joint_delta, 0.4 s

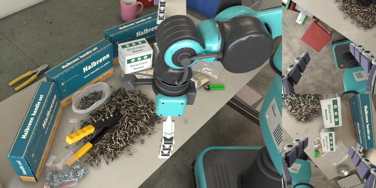R joints 8 16 105 0 90 -10, 539 -252 316, 0 0 -100, 3 -100 0, 105. L joints 8 18 103 2 89 -8, 558 241 325, 1 -2 -100, 0 -100 2, 103. Torso joints 94. Camera 631 619 870, -4 -67 -74, -100 1 4

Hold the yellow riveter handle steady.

R432479621499500326457 L566570605732442449479
